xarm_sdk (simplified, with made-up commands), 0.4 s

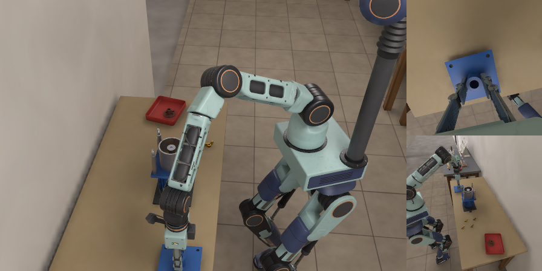R 538 246 56, 0 -1 -100, -34 -94 1, 37. Base. Camera 649 969 1212, -19 -72 -66, -97 25 0
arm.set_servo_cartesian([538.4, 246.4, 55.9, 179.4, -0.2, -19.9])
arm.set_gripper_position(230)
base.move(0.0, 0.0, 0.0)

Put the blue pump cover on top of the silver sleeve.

arm.set_servo_cartesian([537.3, 231.4, 164.4, 179.4, -0.2, -20.0])
arm.set_gripper_position(123)
base.move(-0.1, 0.2, 0.0)
